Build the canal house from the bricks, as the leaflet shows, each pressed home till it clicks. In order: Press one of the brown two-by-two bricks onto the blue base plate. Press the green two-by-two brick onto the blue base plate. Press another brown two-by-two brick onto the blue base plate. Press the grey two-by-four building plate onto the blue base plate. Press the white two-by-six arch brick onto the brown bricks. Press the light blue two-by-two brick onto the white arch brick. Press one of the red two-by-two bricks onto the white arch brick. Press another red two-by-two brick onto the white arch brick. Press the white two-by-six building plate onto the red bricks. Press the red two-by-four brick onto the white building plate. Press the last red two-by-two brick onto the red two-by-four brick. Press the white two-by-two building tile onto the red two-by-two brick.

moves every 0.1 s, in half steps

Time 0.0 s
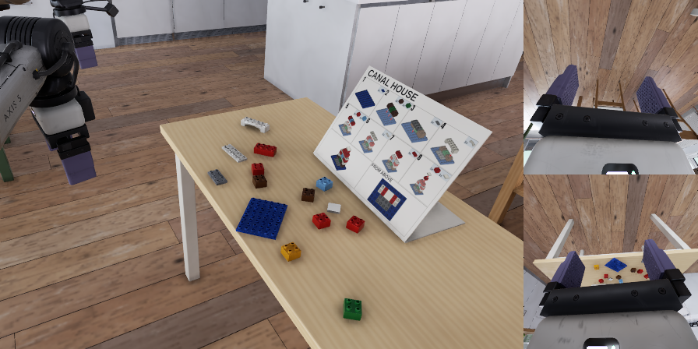C534 R434588386501600508439495579094e422563304 L398588499510600498554493416094e324558540

hold
B501500503
B504500510
B508500519
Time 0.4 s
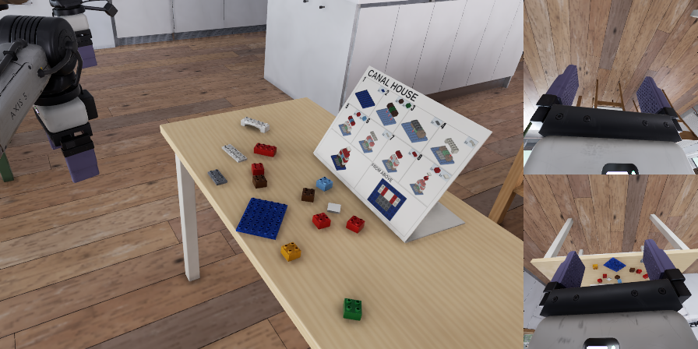C534 R434588389501600507438495578094e424563306 L397588501509600498555493417094e323558540

B513500529
B517499539
B521499548
B525498556
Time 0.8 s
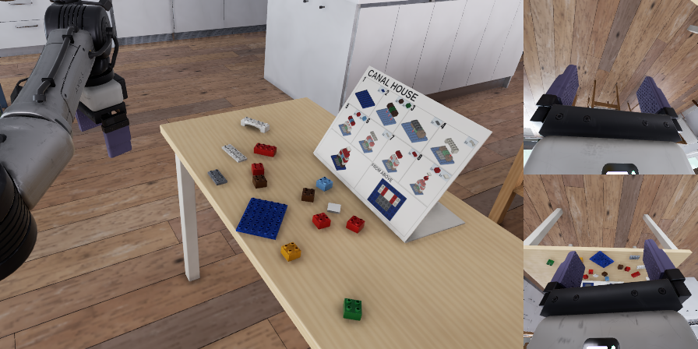C534 R442588408500600507429495570094e439563323 L390588515510600500565493424094e313558544

B529496562
B532495568
B534493574
B535490578
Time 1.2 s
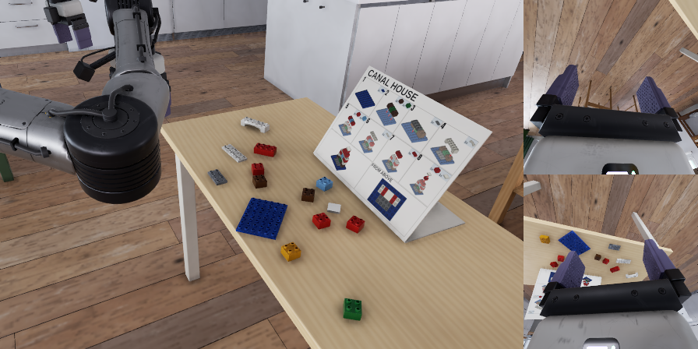C534 R449588437499600507418495556094e464563356 L380588533510600501577493437094e296558548

B536488581
B537486582
B536483583
B534481582
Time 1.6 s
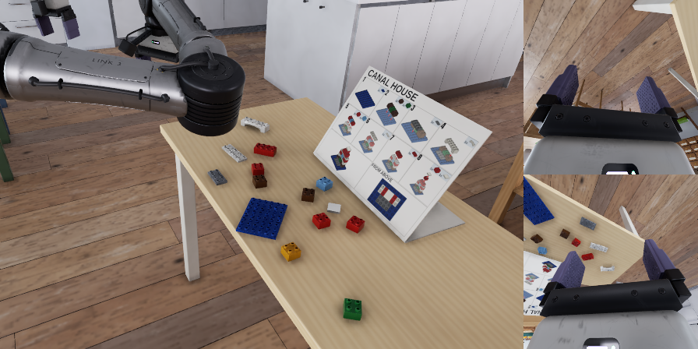C534 R453588479497600507405495532094e487563399 L360588553509600504592493460094e278558546

B532480580
B530479577
B527479572
B523479566
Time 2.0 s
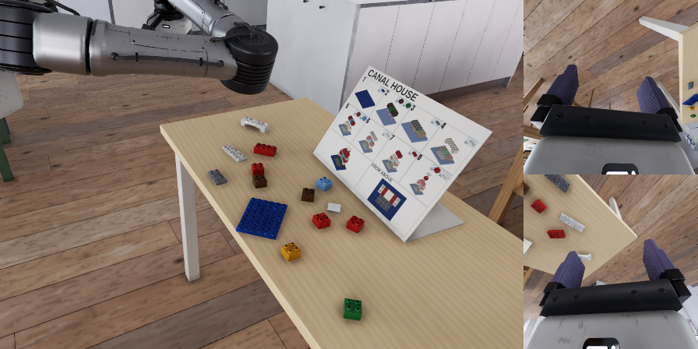C534 R450588507495600506401495513094e500563441 L344588561508600506598493479094e264558536

B519480560
B515482553
B512485545
B510488536
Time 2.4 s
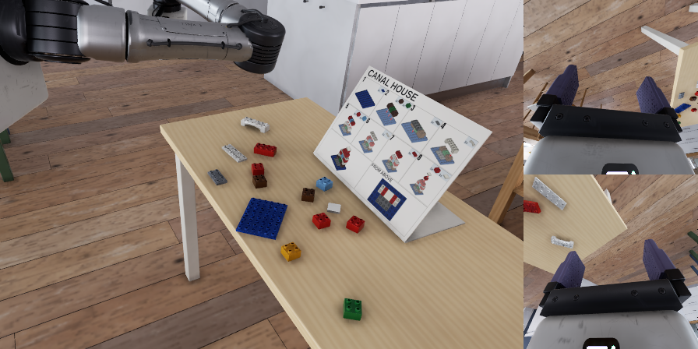C534 R444588528495600505400495495094e505563470 L331588563507600507600493496094e256558526

B507491526
B504494516
hold
hold
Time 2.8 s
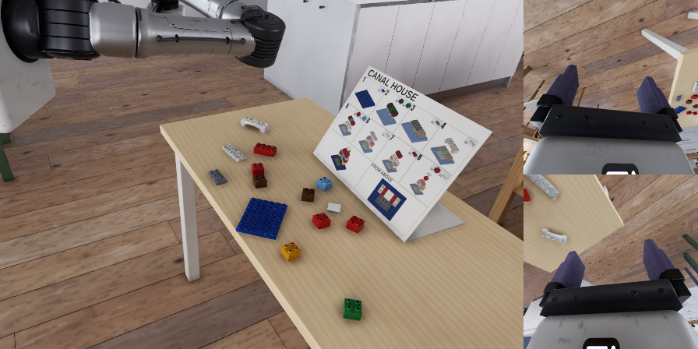C534 R442588533494600505401495491094e505563479 L328588563507600507600493500094e254558522

hold
hold
hold
R513512487500506498460
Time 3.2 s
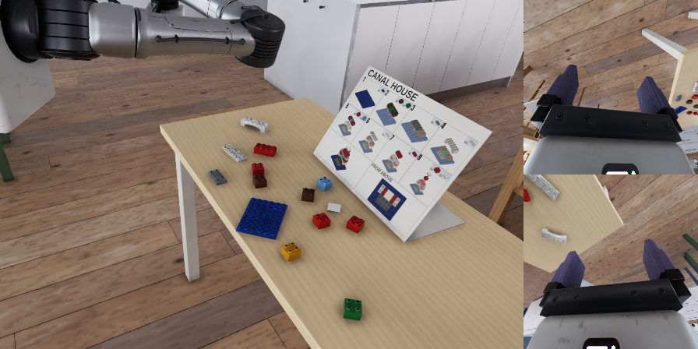C534 R442589532494600505400495492094e505563479 L328588563506600507600493500094e254558522

R529526474500514496460
R546542459502522496460
R557552451502528494500
R563556445502534492460
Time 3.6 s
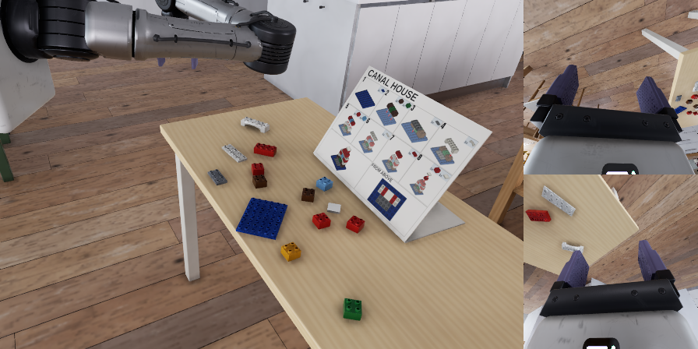C534 R453598523500600506400499509075e510563466 L328588563507600507600493500094e254558522

R561556447502536492466
R557552449504534492500
R555550451506534492500
R554548453506536494500
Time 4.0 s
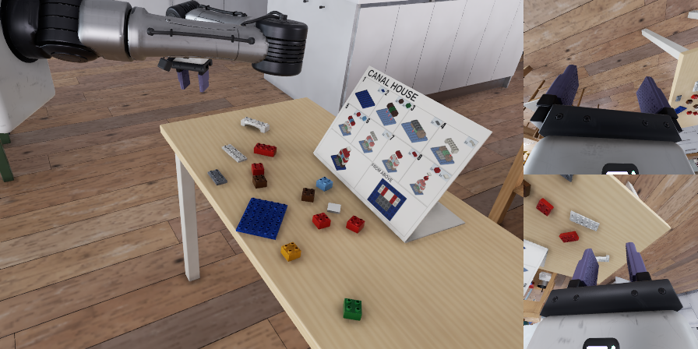C534 R465609512507599509406504535046e515558449 L328588563507600507600493500094e254558522

R554548453506536494500
R554548455506534494500
R552548455506534494500
R552546455508536494500
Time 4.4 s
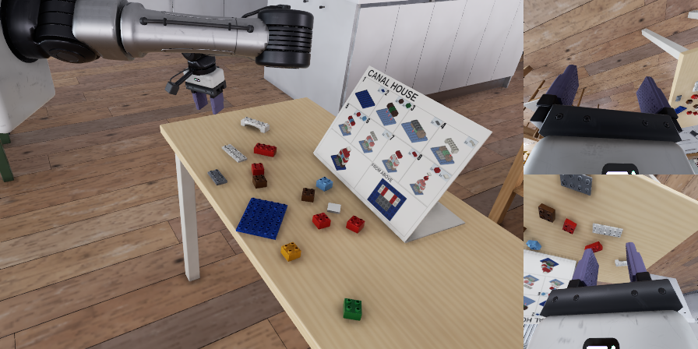C534 R475618504513599510417506555046e516552437 L328588563507600507600493500094e254558522

R552546455510536493500
R552546453510534493500
R554548453510534493500
R556548453510534493500
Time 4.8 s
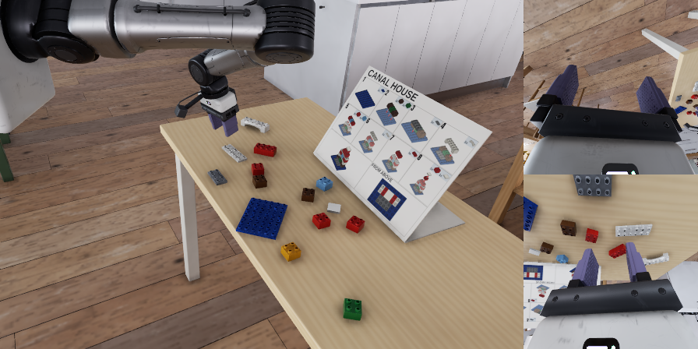C534 R486628494521597512434505575046e516545428 L328588563507600507600493500094e254558522

R556550453510534493500
R557552449512534493500
R559556447512534495500
R557554449510530495500e499494484
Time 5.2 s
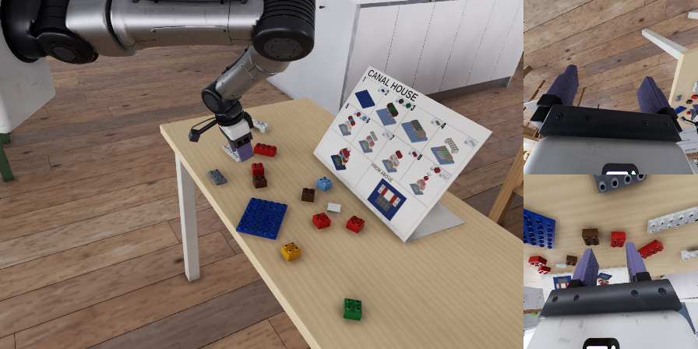C534 R498640483528595514455500589046e515541424 L328588563507600507600493500094e254558522

R552548455510524495500e499500486
R540540466508518496500
R529532474504512498500
R515518487502506500500
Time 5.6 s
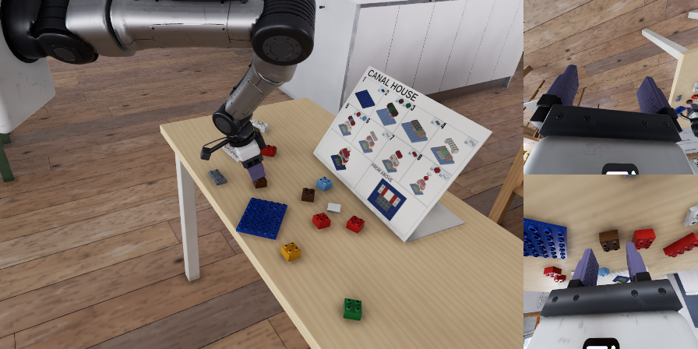C534 R507649475533593515469496595046e515542423 L328588563506600507600493500094e254558522

hold
hold
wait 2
R502506504496500508500
R506510504491500517500
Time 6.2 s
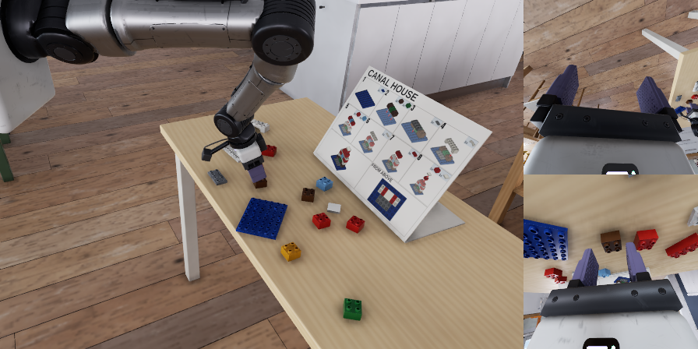C534 R508650475531594514469496595046e515542423 L328588563506600507600494500094e254558522

R508512506489500525500
R506514506487500527500
R504514506487500527500
R504514504489500527500
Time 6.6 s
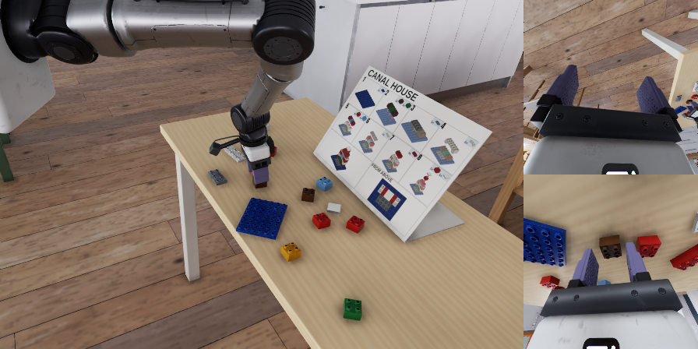C534 R509653476513599505470499595046e515542425 L328588563506600507600493500094e254558522

R504516502491500523500
R504518502493500514500
R500520502496500508500
R498520502
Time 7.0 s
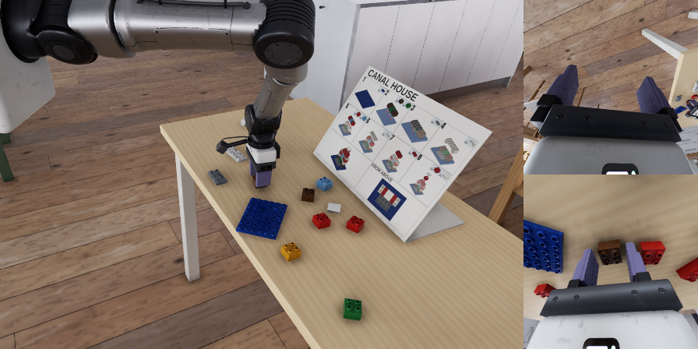C534 R510657477501600501470500595046e516545427 L328588563506600507600493500094e254558522

R500512500
hold
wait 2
R500500500500500500460
R500500500500500500460
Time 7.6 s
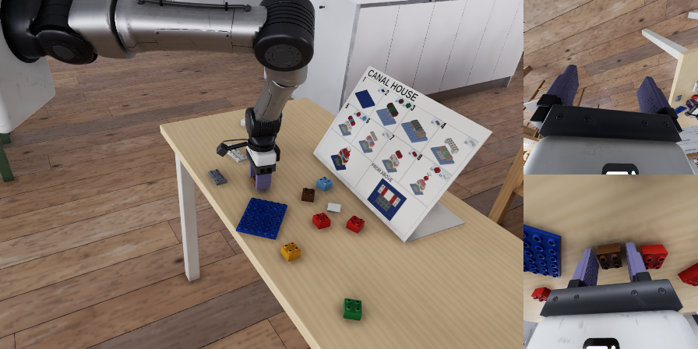C534 R510658477500600501470500595046e516546428 L328588563506600507600493500094e254558522

R500500500500500500460
hold
R500500500500500500463
hold
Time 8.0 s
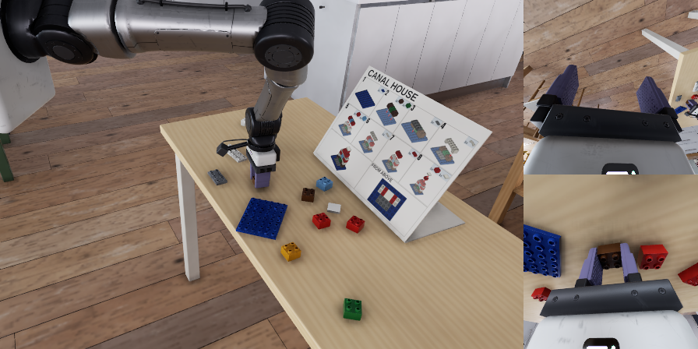C534 R510658477500600501470500595030e516546428 L328588563506600507600493500094e254558522

R500498498
R503482490500504500500
R507466478500508500500
R512466461500518500500
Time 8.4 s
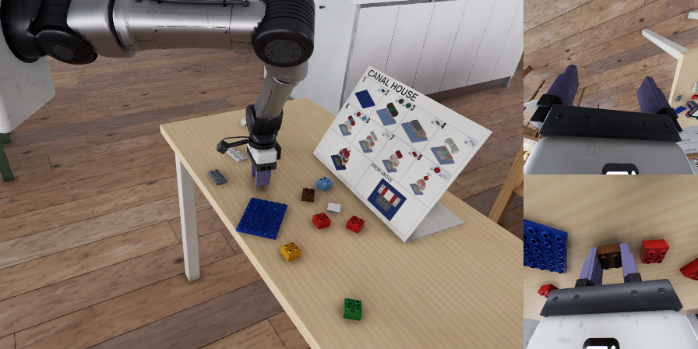C534 R510655474500600501473500596030e515543426 L327588563506600507600493500094e254558522

R515478449500528500500
R515486445500534500500
R515492447498536500500e493474472
R515496449498536500500
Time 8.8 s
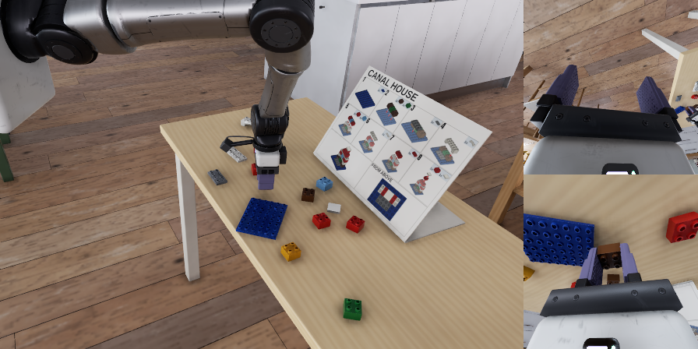C534 R513651465501600500492500600030e514535420 L328588563507600507600493500094e254558522

R515496451500534500500
R513498451500530500500
R512500455500528500500
R510504459500522500500
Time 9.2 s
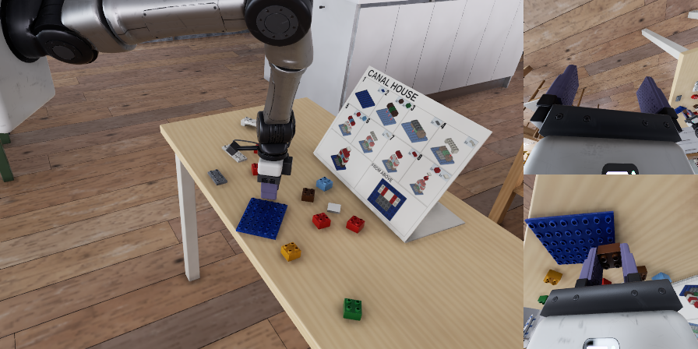C534 R516651453501600500519500598030e512531417 L328588563507600507600493500094e254558522

R510508463500518500500
R509512476
R505514488
R502510496500500500500
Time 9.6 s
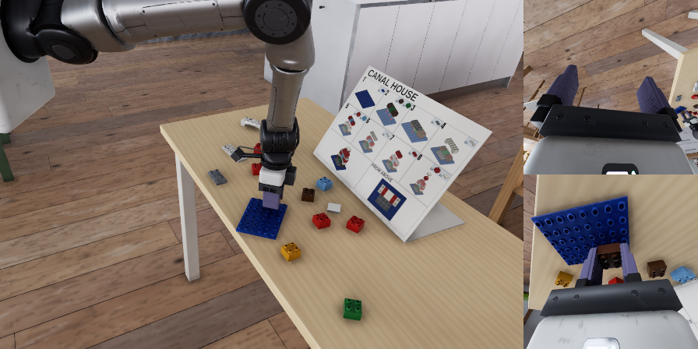C534 R518653448501600500527500596030e512531417 L328588563506600507600493500094e254558522

R500504498
hold
hold
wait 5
R500504502
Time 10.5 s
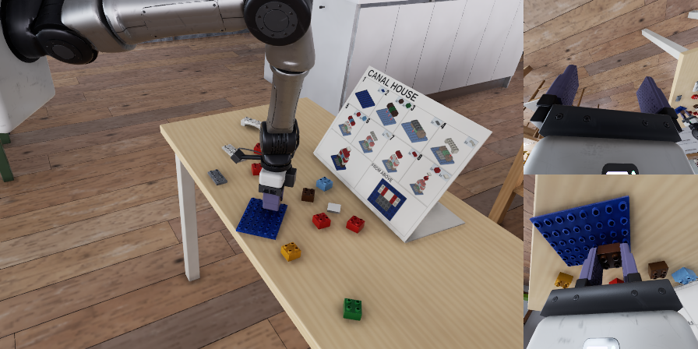C534 R518653447501600500527500596030e512532417 L328588563506600507600493500094e254558522

R500506502
R500506502
R500506500
R500506500
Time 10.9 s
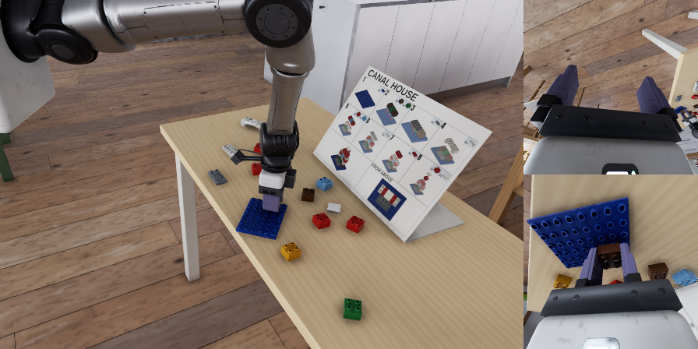C534 R518655448501600500527500596030e513533417 L328588563506600507600493500094e254558522

R500506500
R500508500
R500508500
R500508500
